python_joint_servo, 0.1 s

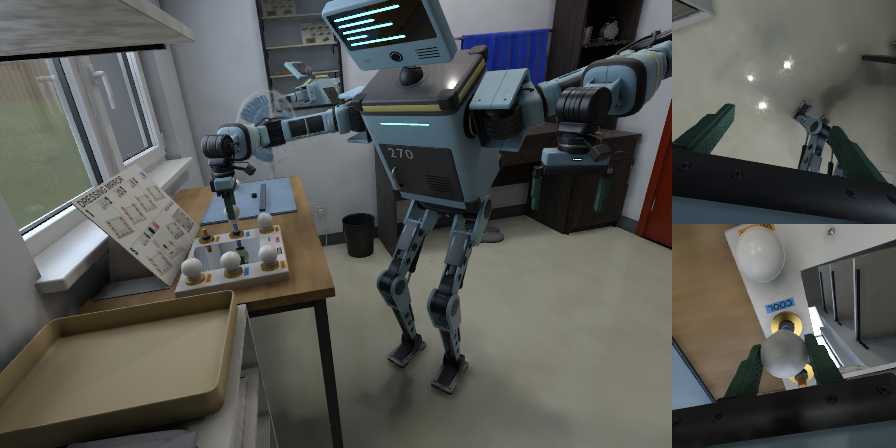R joints 111 49 -78 79 -97 94 -114, 594 -362 109, 0 -1 -100, 61 79 0, 48. L joints 82 124 -56 141 -76 76 -134, 237 460 171, -1 1 -100, 41 -91 -1, 110. Torso joints 365. Base. Camera 1096 606 474, -65 -66 -39, -68 73 -9
right.servo_j([1.930, 0.852, -1.360, 1.371, -1.700, 1.634, -1.981])
right.gripper.move(0.048)
left.servo_j([1.427, 2.170, -0.972, 2.466, -1.328, 1.319, -2.342])
left.gripper.move(0.110)
torso.move(0.365)
base.move(0.000, 0.000, 0.000)

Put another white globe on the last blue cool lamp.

right.servo_j([1.928, 0.840, -1.363, 1.359, -1.702, 1.633, -1.990])
right.gripper.move(0.041)
